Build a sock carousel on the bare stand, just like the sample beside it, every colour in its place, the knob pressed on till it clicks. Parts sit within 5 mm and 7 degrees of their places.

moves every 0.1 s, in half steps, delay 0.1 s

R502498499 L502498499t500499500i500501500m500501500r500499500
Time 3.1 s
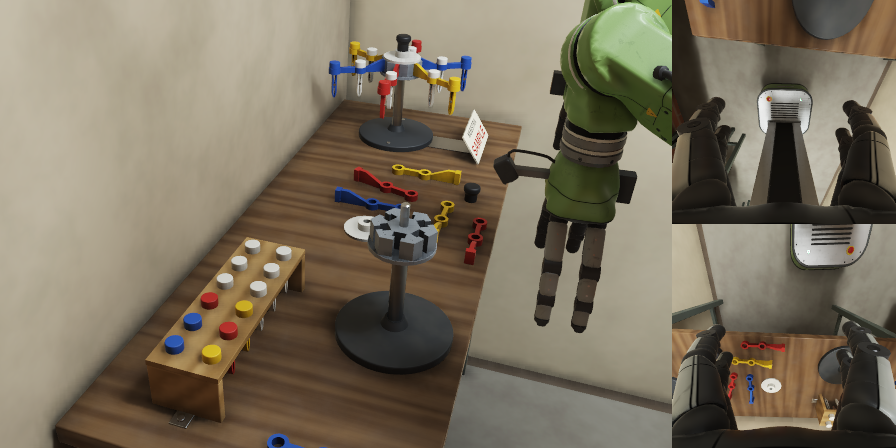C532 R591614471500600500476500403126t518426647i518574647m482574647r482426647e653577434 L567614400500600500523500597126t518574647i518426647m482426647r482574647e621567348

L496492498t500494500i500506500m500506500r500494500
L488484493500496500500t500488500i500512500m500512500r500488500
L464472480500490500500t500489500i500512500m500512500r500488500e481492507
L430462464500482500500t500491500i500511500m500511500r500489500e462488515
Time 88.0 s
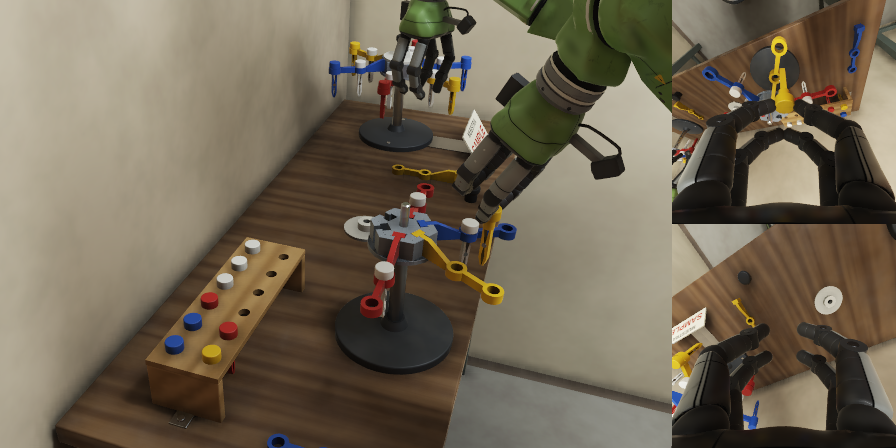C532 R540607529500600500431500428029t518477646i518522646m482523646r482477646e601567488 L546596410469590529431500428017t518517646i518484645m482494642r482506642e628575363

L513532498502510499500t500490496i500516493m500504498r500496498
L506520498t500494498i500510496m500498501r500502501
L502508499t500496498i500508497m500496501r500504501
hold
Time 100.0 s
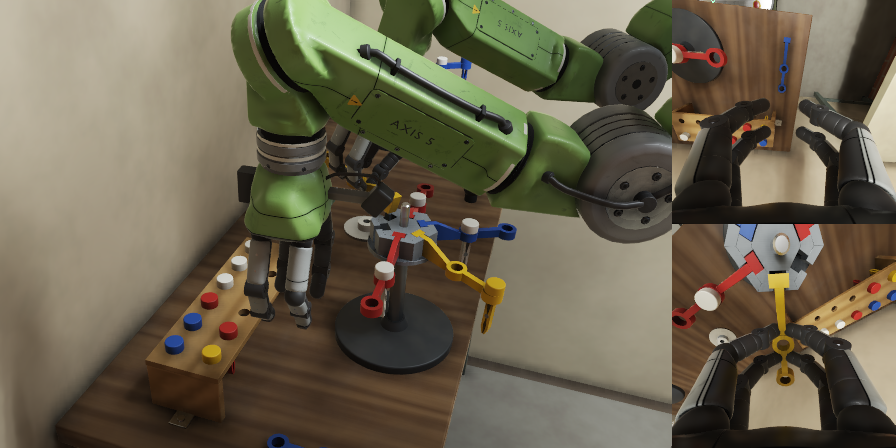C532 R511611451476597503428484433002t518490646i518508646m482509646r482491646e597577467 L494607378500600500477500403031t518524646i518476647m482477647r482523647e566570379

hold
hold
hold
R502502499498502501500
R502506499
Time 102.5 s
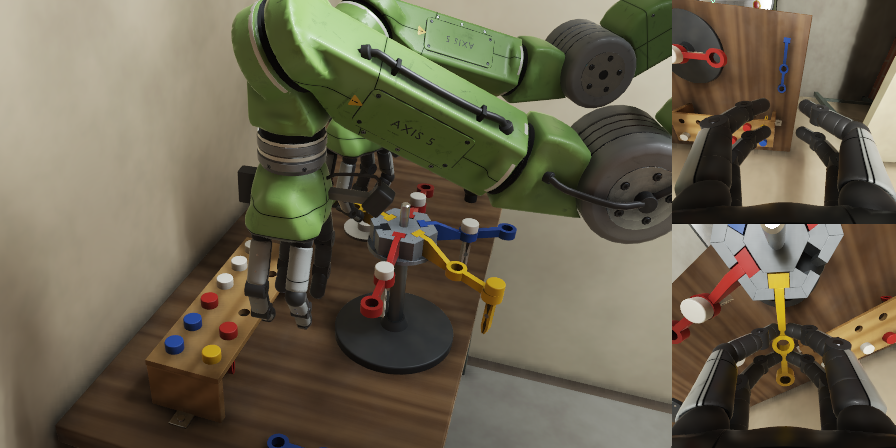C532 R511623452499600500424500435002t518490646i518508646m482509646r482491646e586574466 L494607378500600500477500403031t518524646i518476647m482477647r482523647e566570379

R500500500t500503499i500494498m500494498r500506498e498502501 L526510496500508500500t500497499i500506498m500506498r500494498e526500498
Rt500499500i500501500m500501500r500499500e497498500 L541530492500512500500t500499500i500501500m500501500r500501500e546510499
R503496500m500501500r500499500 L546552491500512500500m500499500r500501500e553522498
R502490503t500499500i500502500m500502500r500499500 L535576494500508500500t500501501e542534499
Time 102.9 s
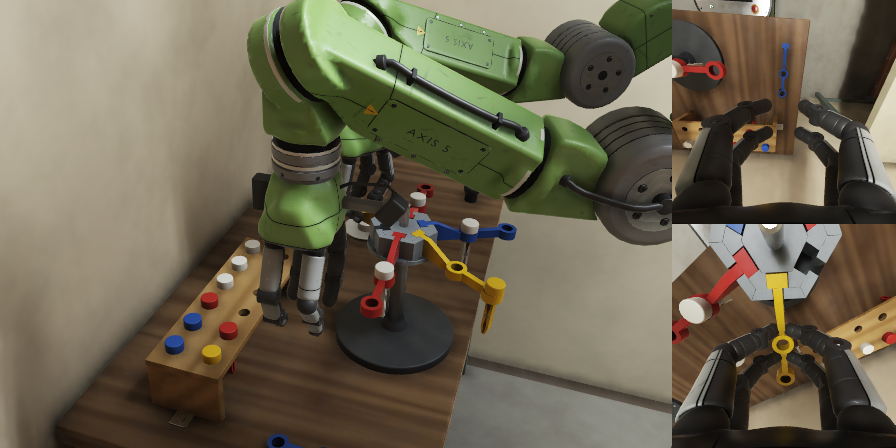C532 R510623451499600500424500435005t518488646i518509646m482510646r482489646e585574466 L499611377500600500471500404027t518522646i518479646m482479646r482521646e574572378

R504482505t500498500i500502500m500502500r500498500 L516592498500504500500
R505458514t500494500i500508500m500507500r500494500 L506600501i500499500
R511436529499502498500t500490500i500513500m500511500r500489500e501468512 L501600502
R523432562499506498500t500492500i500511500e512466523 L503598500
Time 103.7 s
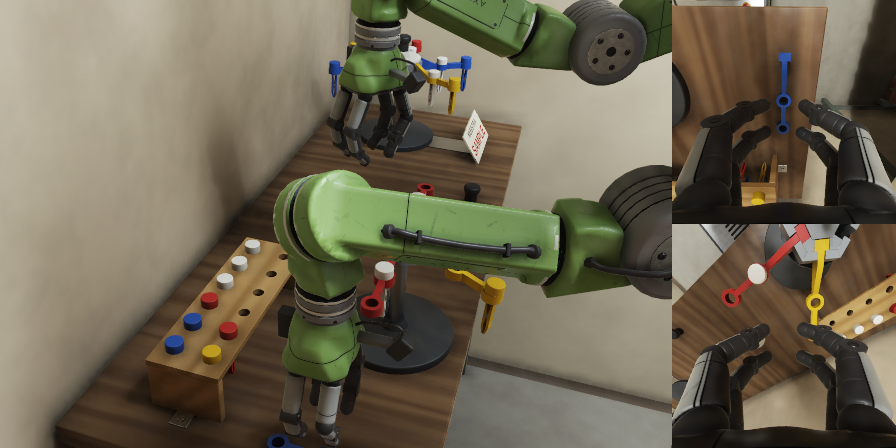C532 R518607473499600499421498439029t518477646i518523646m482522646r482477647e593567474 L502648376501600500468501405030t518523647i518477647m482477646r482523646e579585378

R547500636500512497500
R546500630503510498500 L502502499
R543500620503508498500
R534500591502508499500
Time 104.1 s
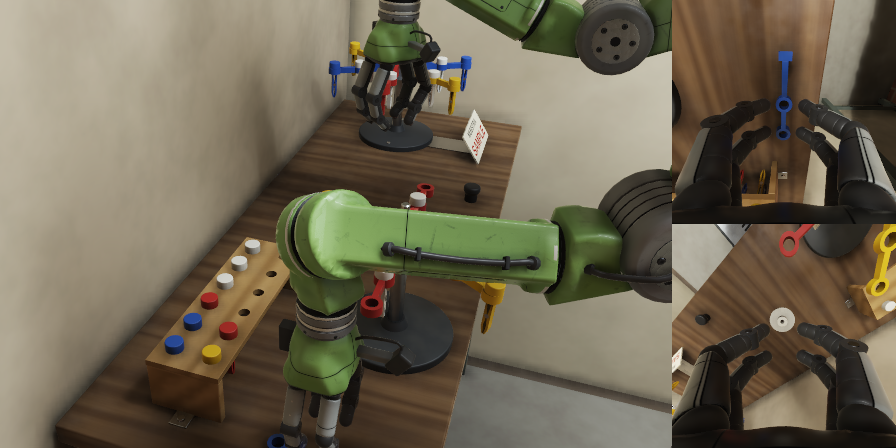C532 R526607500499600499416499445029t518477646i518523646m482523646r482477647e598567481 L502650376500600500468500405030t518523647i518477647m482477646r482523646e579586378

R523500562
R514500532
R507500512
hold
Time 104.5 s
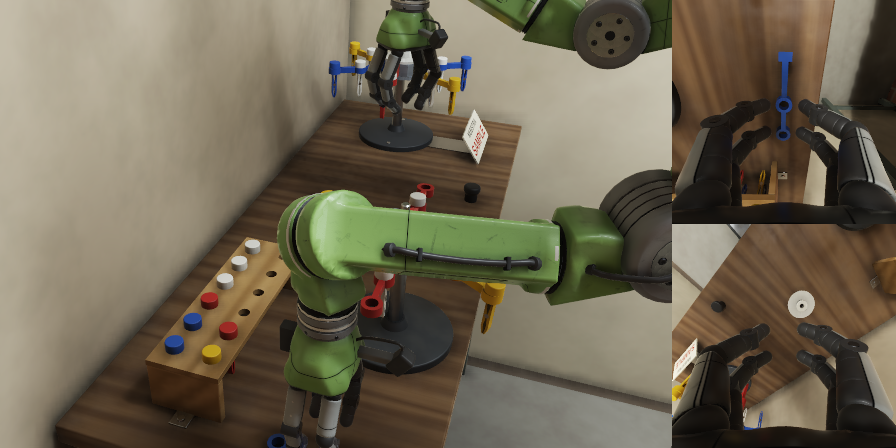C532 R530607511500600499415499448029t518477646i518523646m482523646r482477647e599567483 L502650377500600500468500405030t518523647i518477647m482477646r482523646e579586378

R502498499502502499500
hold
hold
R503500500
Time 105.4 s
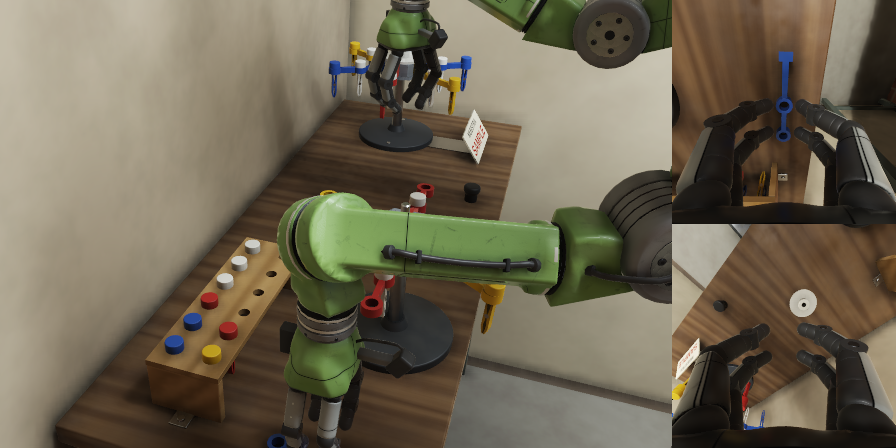C532 R530607512500600500414500448029t518477646i518523646m482523646r482477647e598566483 L502652377500600500468500405021t518518647i518481647m482481646r482519646e579586378

L502540499t500495500i500505500m500505500r500496500
L503544500t500495500i500505500r500496500
L502536499t500495500i500505500m500505500r500496500
L502522499t500495500i500505500m500505500r500496500
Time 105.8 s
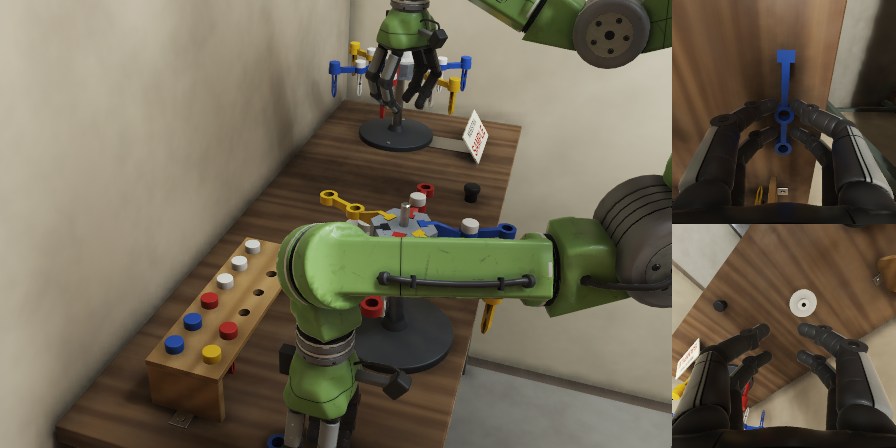C532 R530607512500600500414500448029t518477646i518523646m482523646r482477647e598566483 L502661377501600500468500405009t518512647i518487647m482486646r482515646e578587378

L502510499t500495500i500505500m500505500r500496500
Lt500495500i500505500m500505500r500496500
Lt500500499i500500499m500500499r500496501
L503502500t500500499i500500499m500499499r500495500
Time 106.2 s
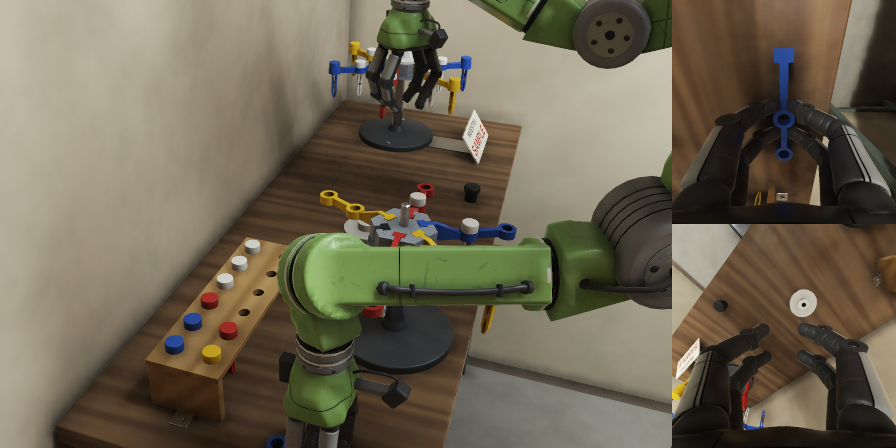C532 R530607512500600500414500448029t518477646i518523646m482523646r482477647e598566483 L502661377500600500468500405005t518510648i518489647m482490647r482512647e578587378

Lt500494498i500507497m500506498r500495498
Lt500488496i500517494m500516494r500488494
Lt500483493i500524489m500525489r500481490
L503498500t500482492i500525488m500524488r500479489
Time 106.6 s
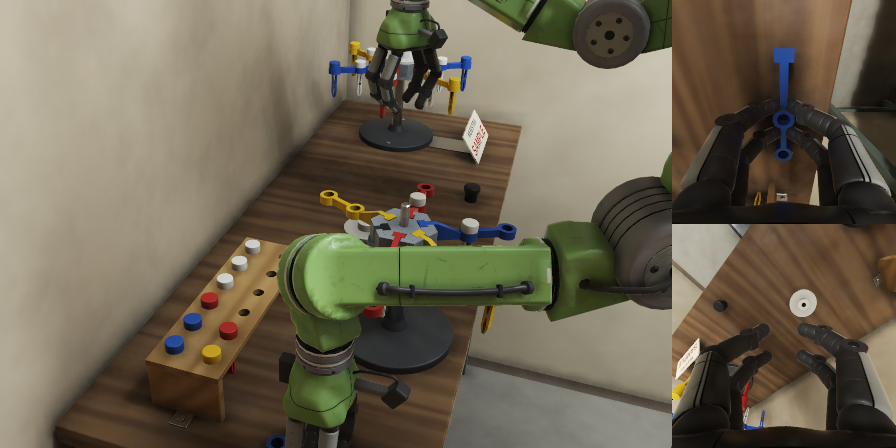C532 R530607512500600500414500448029t518477646i518523646m482523646r482477647e598566483 L502662376500600500468500405002t518509647i518490647m482491646r482510646e578588378

L503492500t500482491
L503472500
L502444499t500483491
L500418500
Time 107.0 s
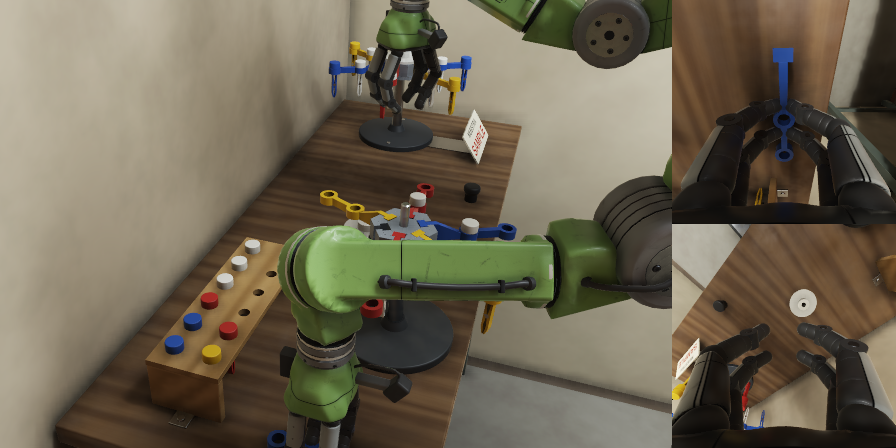C532 R530607512500600500414500448029t518477646i518523646m482523646r482477647e598566483 L502656377500600500468500405002t518508647i518490647m482492646r482510646e579587378

L502400499
L501390502
L502388506
L502388526503494500500
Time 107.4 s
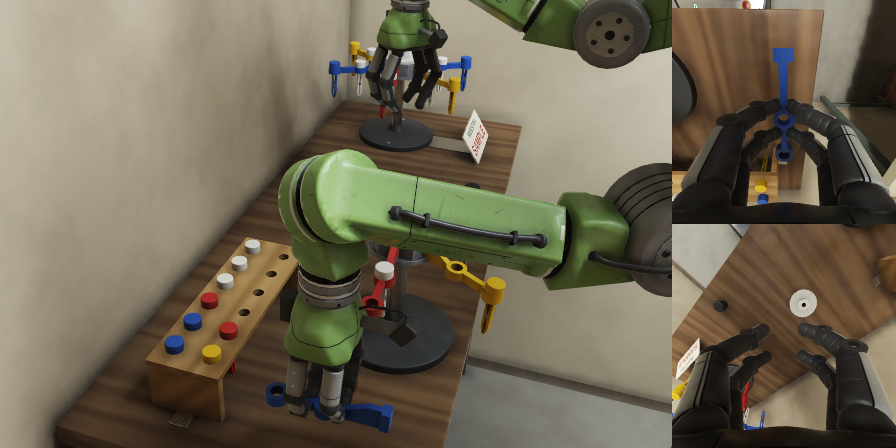C532 R530607512500600500414500448029t518477646i518523646m482523646r482477647e598566483 L502635377499600500468500405002t518508647i518490647m482492646r482510646e579583378

L502388553507484502500
L505398585509474506500
L508412616511466509500
L510436636514462509500
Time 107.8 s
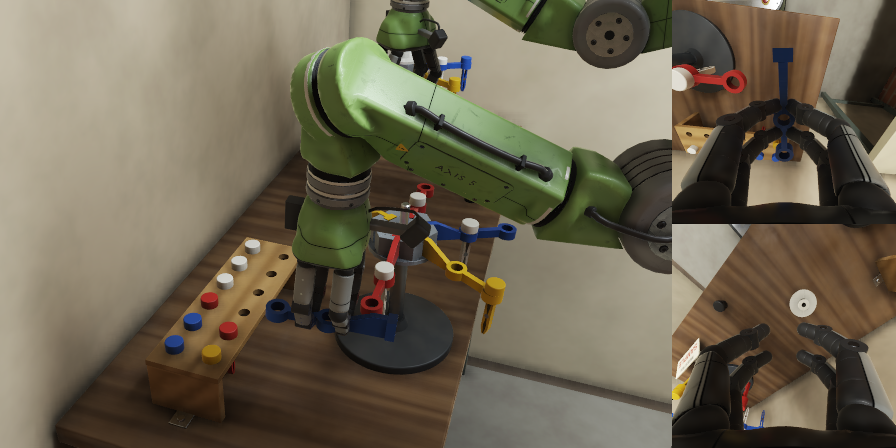C532 R530607512500600500414500448029t518477646i518523646m482523646r482477647e598566483 L503615393494600505484504401002t518508647i518490647m482492646r482510646e579578381

L510464639515462511500
L510484629514464512500
L508496613511468512500
L507498591510474510500
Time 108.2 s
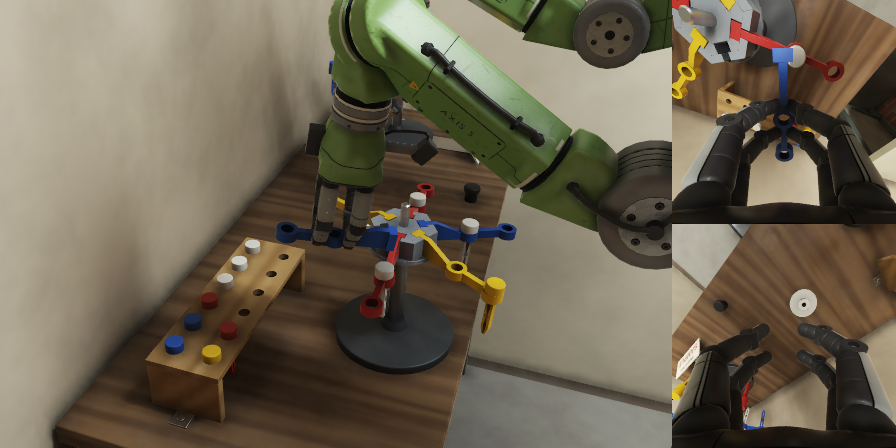C532 R530607512500600500414500448029t518477646i518523646m482523646r482477647e598566483 L504610417485598509506510401002t518508647i518490647m482492646r482510646e578581384

L506498565508482507500
L504498539506488505500
L504502519
L503504508501498502500
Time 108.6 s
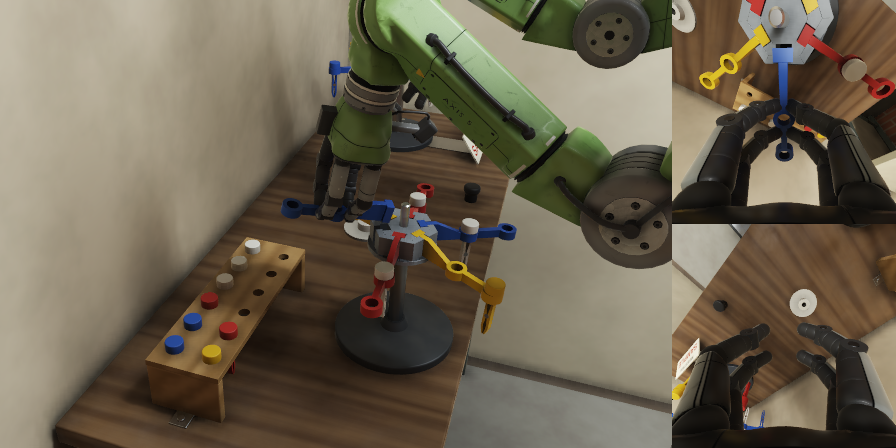C532 R530607512500600500414500448029t518477646i518523646m482523646r482477647e598566483 L504610429479597511517515403002t518508647i518490647m482492646r482510646e577584388

L501504502m500522489r500478488
hold
hold
L502500499
R502498499
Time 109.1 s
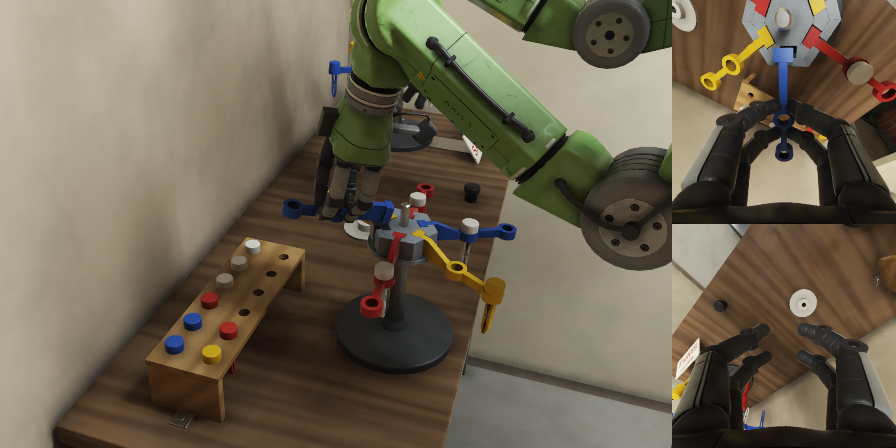C532 R530607512500600500414500448029t518477646i518523646m482523646r482477647e598566483 L504611430478597511517515403002t518508647i518490647m482491646r482509646e578584388

hold
hold
L502504499502504499500
L500508497502506499500
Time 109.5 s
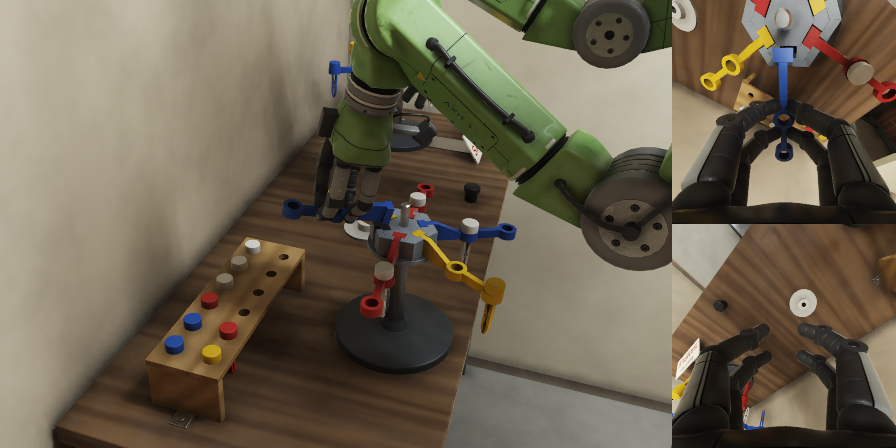C532 R530607512500600500414500448029t518477646i518523646m482523646r482477647e598566483 L504611430479597512516515403002t518508647i518490647m482491646r482509646e578584388

L502508496
L503506498
L508504497
L508506497
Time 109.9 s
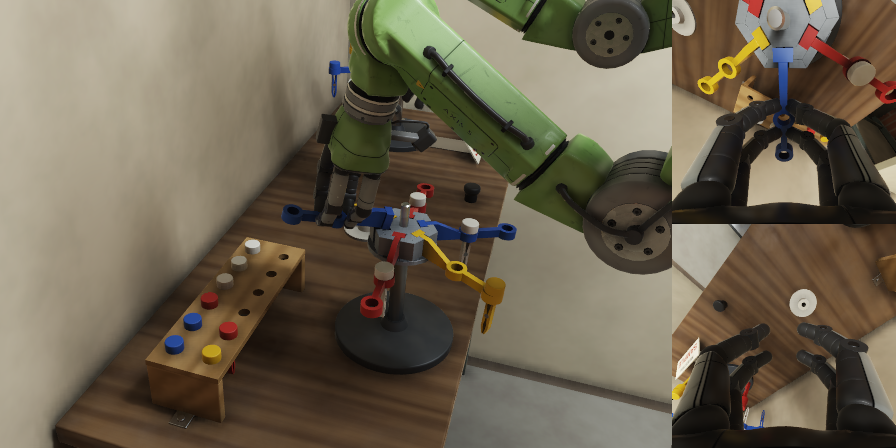C532 R530607512500600500414500448029t518477646i518523646m482523646r482477647e598566483 L504613429479597512515516402002t518508647i518490647m482491646r482509646e578585387

L503512498495500489500
L496520501490498480500
L497516502493498483500
hold
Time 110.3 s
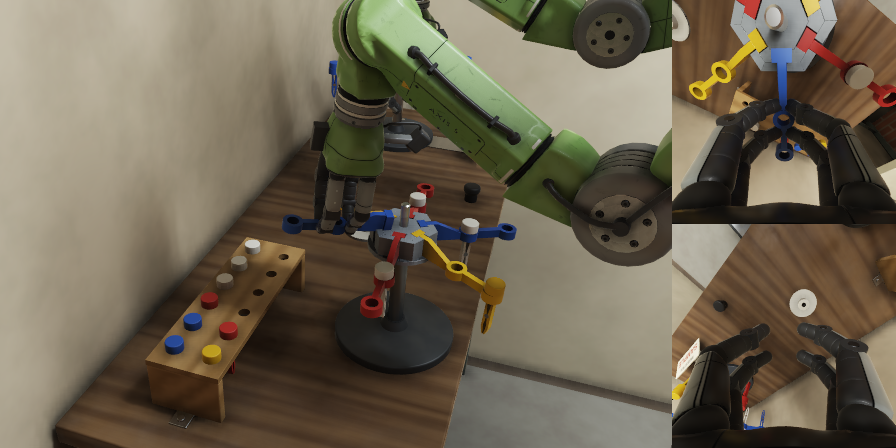C532 R530607512500600500414500448029t518477646i518523646m482523646r482477647e598566483 L504616429488599508517510402002t518508647i518490647m482491646r482509646e574583390

hold
hold
hold
L498516501493500488500
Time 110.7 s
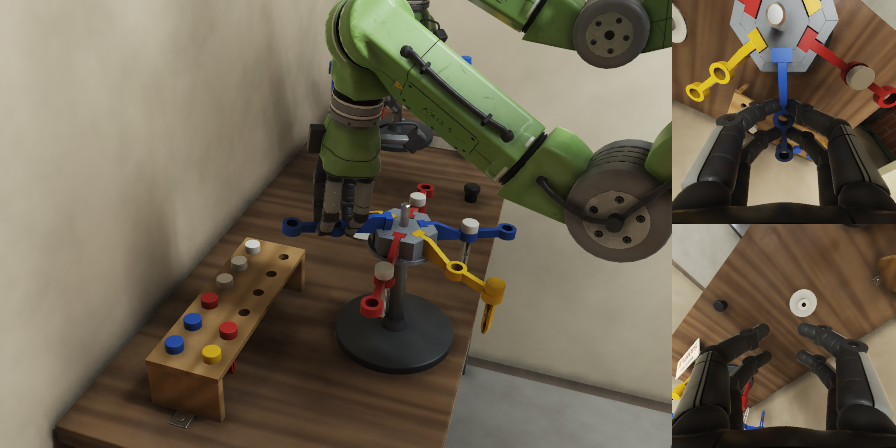C532 R530607512500600500414500448029t518477646i518523646m482523646r482477647e598566483 L504616429488599508517510402002t518508647i518490647m482491646r482509646e574583390

L495532504489500478500
L495534504490500480500
L498522501495500489500
L502510499
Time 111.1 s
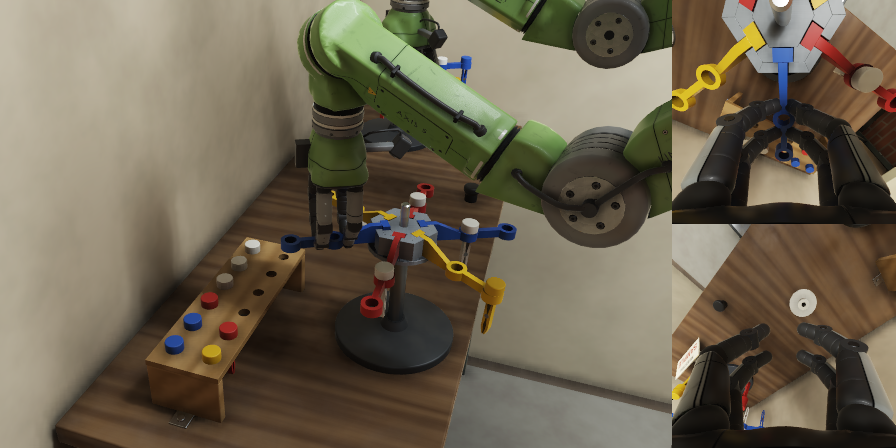C532 R530607512500600500414500448029t518477646i518523646m482523646r482477647e598566483 L503622430501600502518501402002t518508647i518490647m482491646r482509646e568581393

hold
hold
hold
Lt500488494i500519491m500517492r500484491
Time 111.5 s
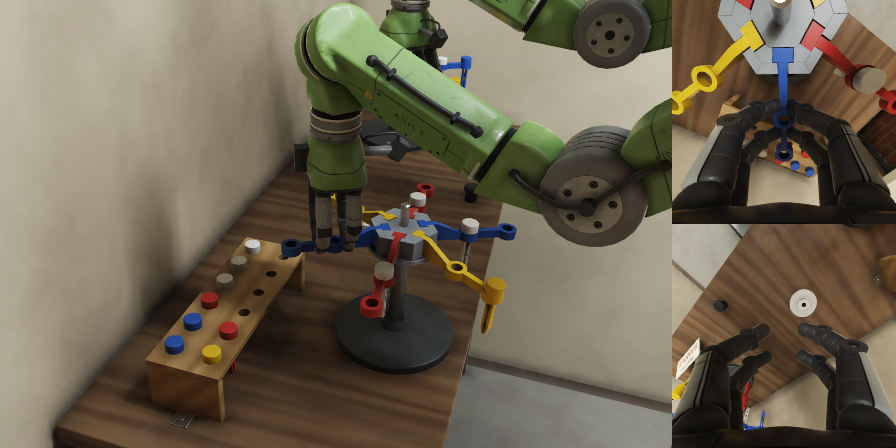C532 R530607512500600500414500448029t518477646i518523646m482523646r482477647e598566483 L503623429501600502518501402002t518508647i518490647m482491646r482509646e568581393

Lt500496499i500507498m500506498r500494498
Lt500501500i500499500m500499500r500501500
L502496499t500501500r500501500
L502490499t500501500i500498500m500498500r500501500
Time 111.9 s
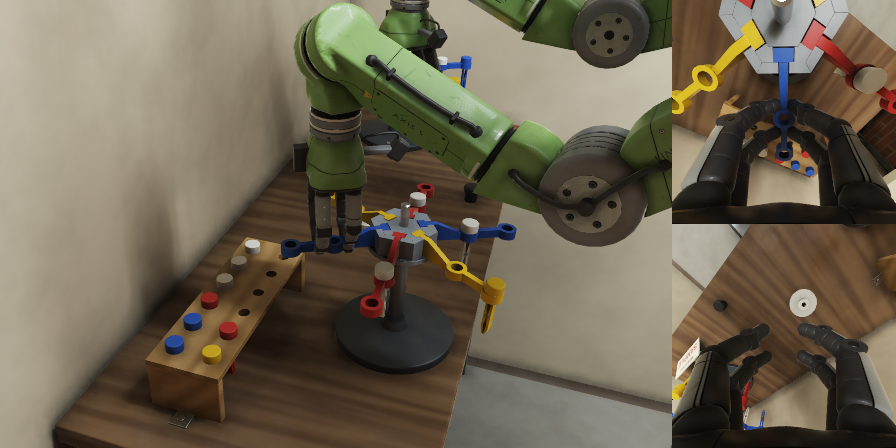C532 R530607512500600500414500448029t518477646i518523646m482523646r482477647e598566483 L503623430501600502518501402006t518510647i518489647m482490647r482511646e568581393

L500482497t500502499i500498499m500498499r500502499
L489468491498498504500t500506499i500495499m500495499r500505499
L471456481499494508500t500513499i500490499m500489500r500511500
L442464465496488515500t500512500i500490500m500489501r500511501
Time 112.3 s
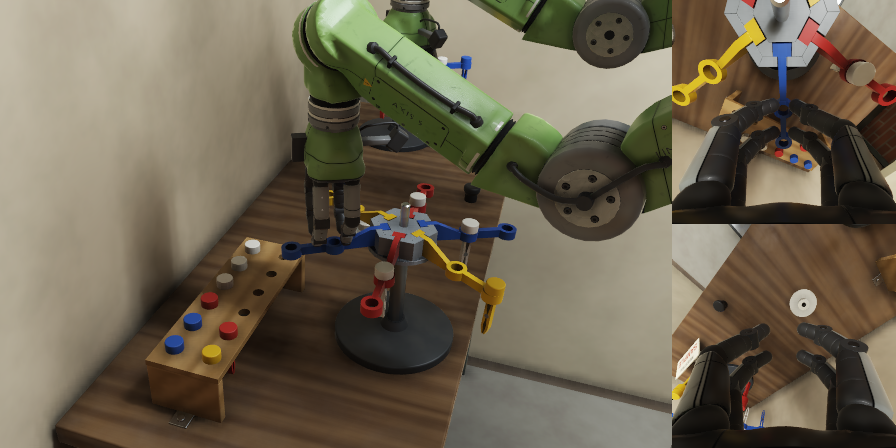C532 R530607512500600500414500448029t518477646i518523646m482523646r482477647e598566483 L500617428498600501519501402017t518517646i518484646m482485646r482516646e566578393

L417482451495484521500t500507500r500507501
L400500442492482526500m500496500
L390512437491482529500r500501500
L386534435490480530500
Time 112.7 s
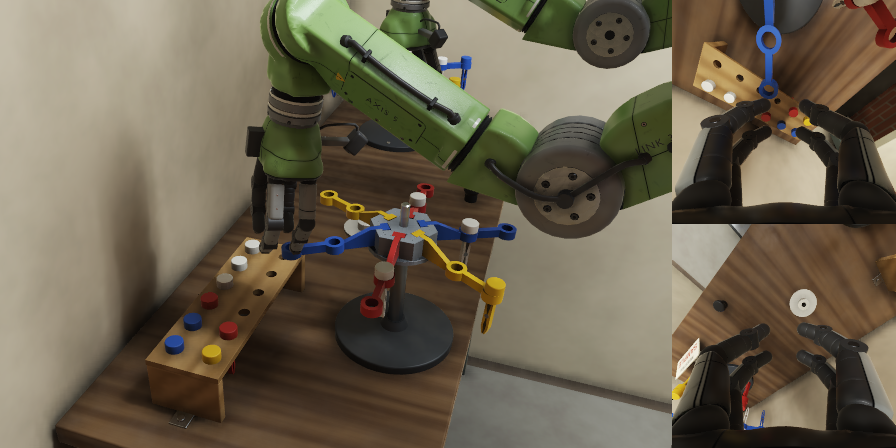C532 R530607512500600500414500448029t518477646i518523646m482523646r482477647e598566483 L481616417483598495531500405030t518524646i518477647m482477647r482523647e559579393

L386556435490480530500
L398578441488482528500
L411588449489484525500
L437584464493488520500
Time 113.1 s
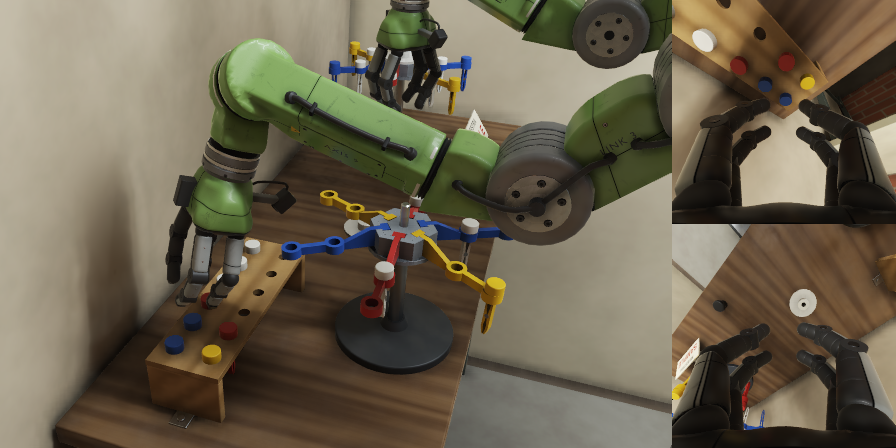C532 R530607512500600500414500448029t518477646i518523646m482523646r482477647e599566483 L458630404468593483543499410031t518524646i518477647m482477647r482523647e552580392

L461572477498494514500
L485548489499498508500
L498528497
hold
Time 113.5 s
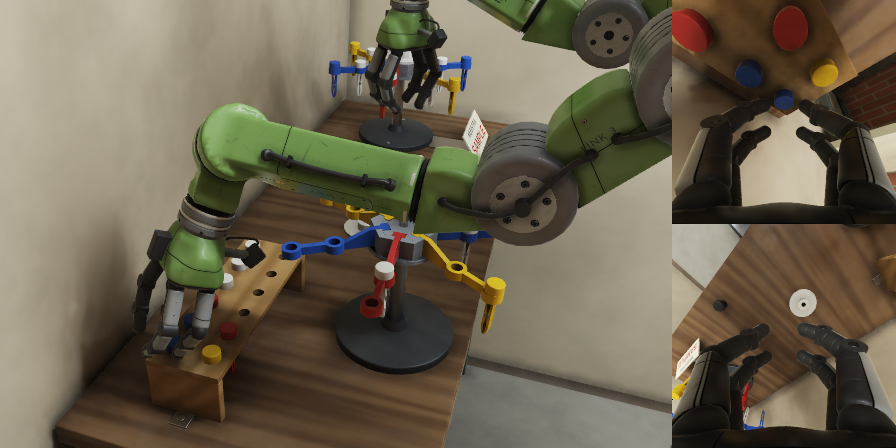C532 R530607512500600500414500448029t518477646i518523646m482523646r482477647e599566483 L453641401463591480546499411031t518524646i518477647m482477647r482523647e550580391

L503504500501500502500
hold
Li500499500
hold
Li500498500
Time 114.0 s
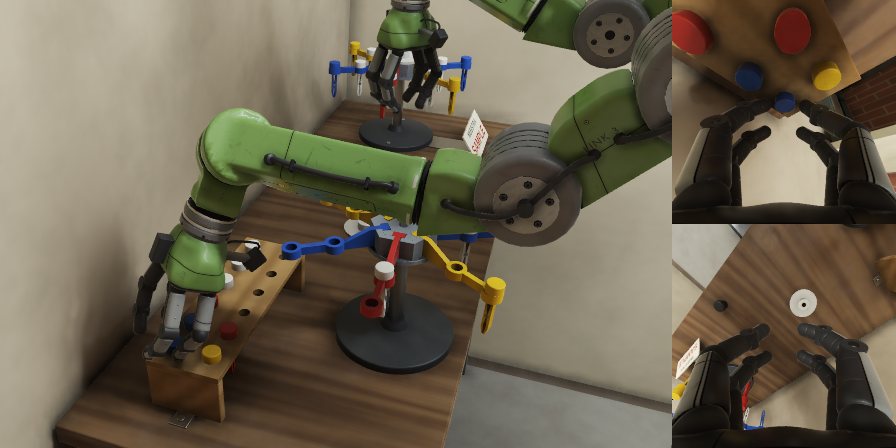C532 R530607512500600500414500448029t518477646i518523646m482523646r482477647e598566483 L453641401462591481546500411030t518524646i518477646m482477647r482523647e550580391

Li500498501
hold
Lt500498500i500501501m500503500r500497500
Lt500492500i500507500m500508500r500492500
L503502498t500489500i500511500m500512500r500488500
Li500509500m500508500r500492500
Lt500497498i500507497m500507497r500493497
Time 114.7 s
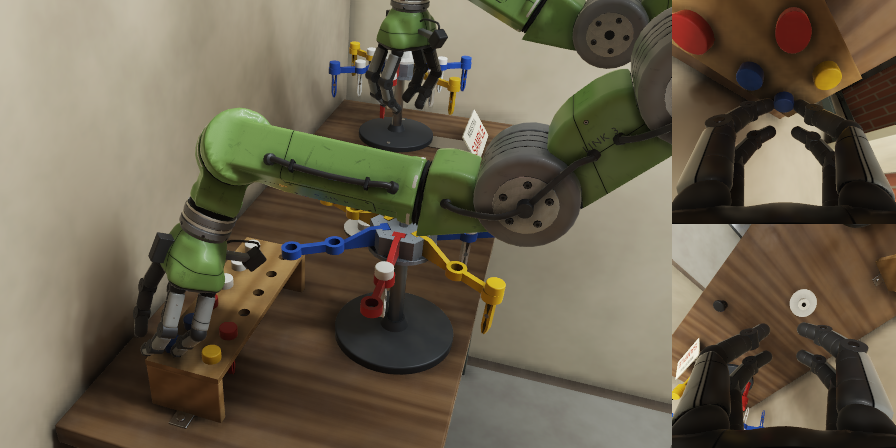C532 R530607512500600500414500448029t518477646i518523646m482523646r482477647e598566483 L453641401462591481546500411019t518517647i518482647m482486647r482514647e551580391

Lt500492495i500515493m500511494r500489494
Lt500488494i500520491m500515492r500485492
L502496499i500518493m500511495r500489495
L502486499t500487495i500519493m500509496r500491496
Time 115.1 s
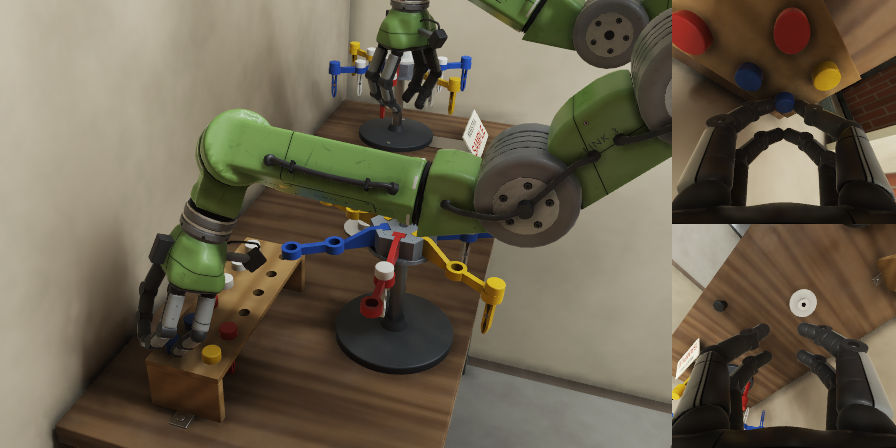C532 R530607512500600500414500448029t518477646i518523646m482523646r482477647e598566483 L453641401463591481546500411017t518516646i518484646m482494642r482506642e551580391

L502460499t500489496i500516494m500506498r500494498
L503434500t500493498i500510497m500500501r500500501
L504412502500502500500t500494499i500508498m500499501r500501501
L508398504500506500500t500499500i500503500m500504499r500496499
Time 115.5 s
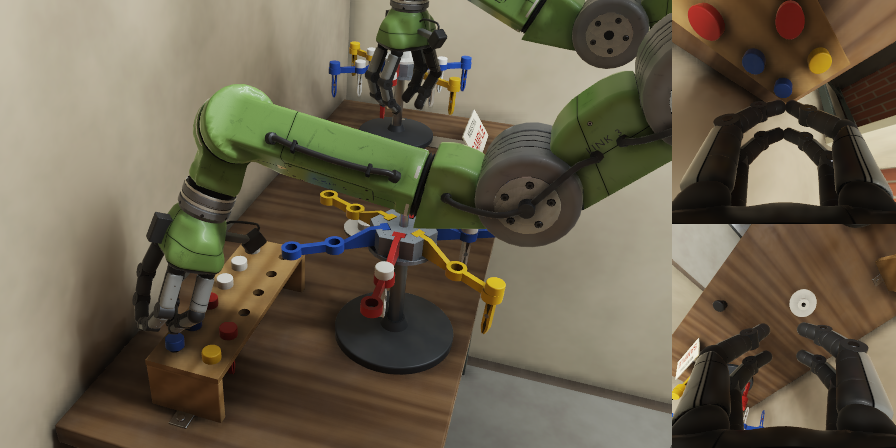C532 R530607512500600500414500448029t518477646i518523646m482523646r482477647e598566483 L453630401462591481545500411000t518509644i518494643m482493643r482507643e551580391

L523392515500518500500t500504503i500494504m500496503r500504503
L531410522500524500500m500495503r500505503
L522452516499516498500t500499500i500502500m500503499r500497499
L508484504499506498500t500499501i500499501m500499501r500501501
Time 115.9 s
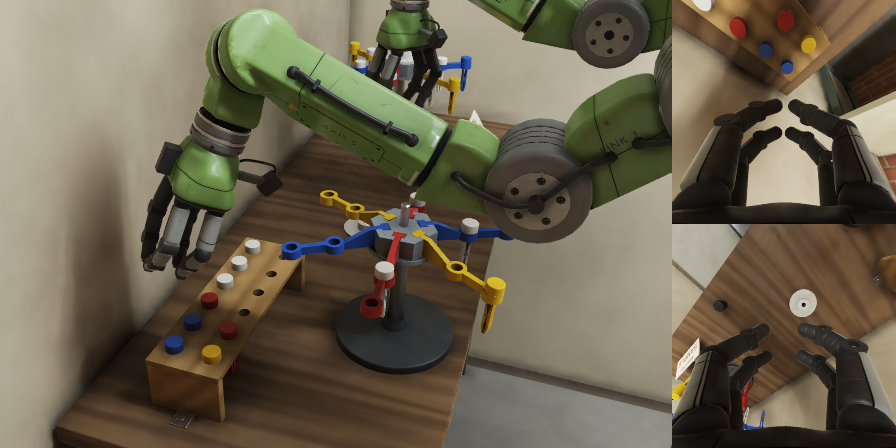C532 R530607512500600500414500448029t518477646i518523646m482523646r482477647e598566483 L457613404460590486534501406006t518512646i518490646m482490646r482510646e553579391

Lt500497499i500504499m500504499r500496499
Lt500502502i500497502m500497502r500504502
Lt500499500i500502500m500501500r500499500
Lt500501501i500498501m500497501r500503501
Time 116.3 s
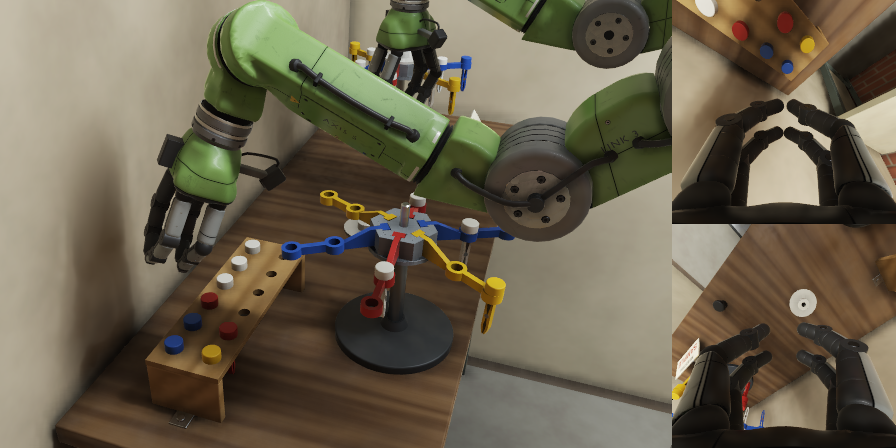C532 R530607512500600500414500448029t518477646i518523646m482523646r482477647e598566483 L457613404460591486534500406004t518511647i518491646m482491646r482509646e553579391

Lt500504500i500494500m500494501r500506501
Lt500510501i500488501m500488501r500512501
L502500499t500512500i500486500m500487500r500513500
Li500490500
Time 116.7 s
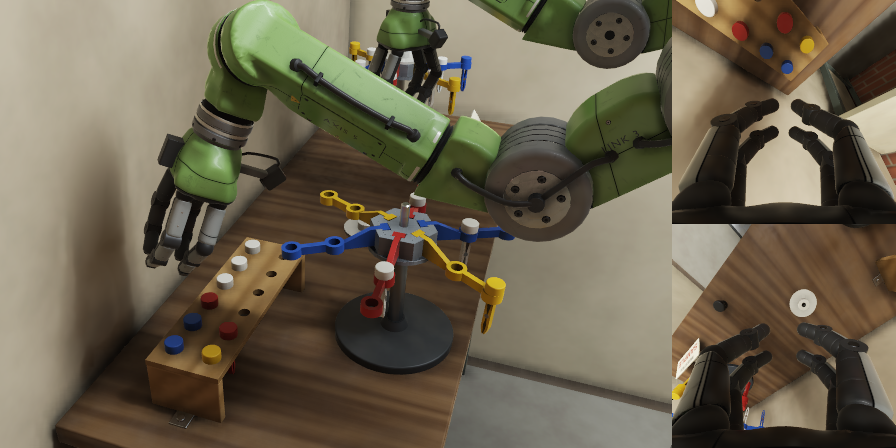C532 R530607512500600500414500448029t518477646i518523646m482523646r482477647e598566483 L457613404460591486534500406021t518519647i518482647m482482647r482518647e553579391

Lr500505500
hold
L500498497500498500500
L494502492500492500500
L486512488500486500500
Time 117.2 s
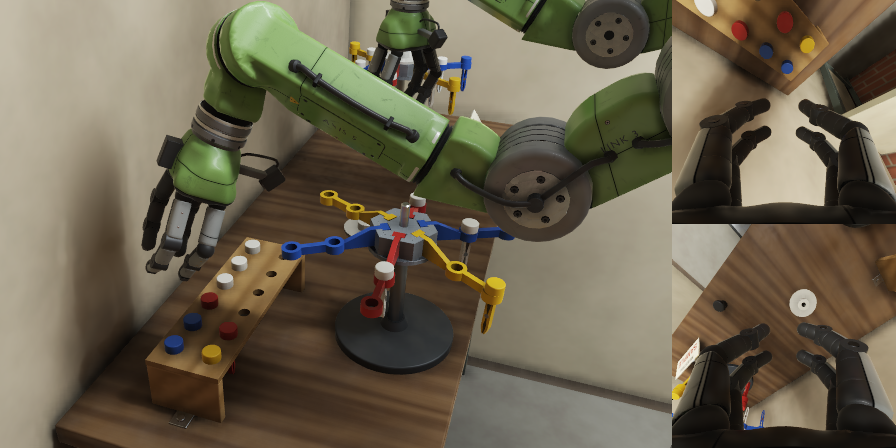C532 R530607512500600500414500448029t518477646i518523646m482523646r482477647e598566483 L457613404460591486535500406031t518523647i518477646m482477646r482523647e552578391

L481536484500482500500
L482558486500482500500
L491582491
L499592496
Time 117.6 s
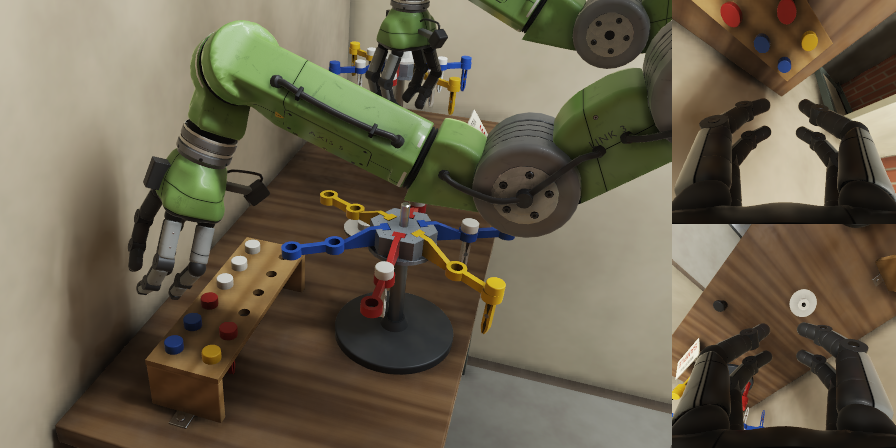C532 R530607512500600500414500448029t518477646i518523646m482523646r482477647e598566483 L453622401463591481545500411031t518523647i518477646m482477646r482523647e550578392

L504590499
L504576499
L503550500
L503526500
